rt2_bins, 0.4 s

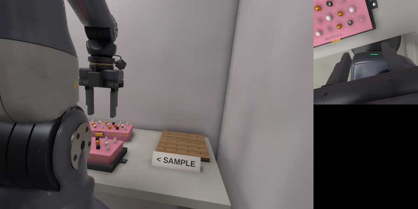R 277 133 1047, 1 1 -100, 40 -92 0, 57. Base. Camera -51 -260 1174, 83 52 -19, 54 -84 6

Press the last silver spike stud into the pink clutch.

0 127 127 130 128 128 128 115 128 128 128
